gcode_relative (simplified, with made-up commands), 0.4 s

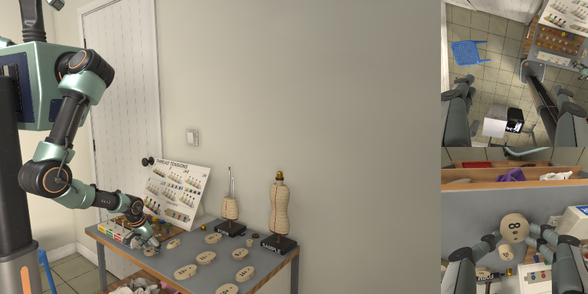R 282 -225 20, 44 3 -90, 14 99 10, 39, tips 0 -29 145, 12 30 146, -12 25 145. L 313 328 547, 0 0 -100, 0 -100 0, 126, tips 0 75 145, 12 -74 147, -12 -74 147. Base. Camera -498 -995 591, 85 50 -16, 50 -87 -2

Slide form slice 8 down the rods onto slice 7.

T1 G91 G1 X8.9 Y-5.7 Z31.0 A-0.1 B0.1 C-3.5 S24.5
